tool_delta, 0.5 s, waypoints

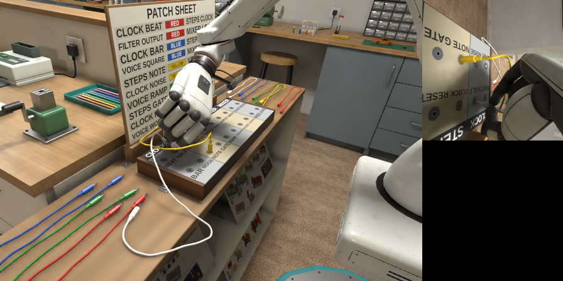R -89 355 567, -63 76 -17, 27 0 -96, 0, tips 25 52 155, 26 77 157, 9 64 89, -14 61 80, -32 59 72. Base. Camera 421, 3 51 86, 100 -6 0

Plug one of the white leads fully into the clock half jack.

R507500498500499500501t502506497i501495498m500500500r500500501l501500501
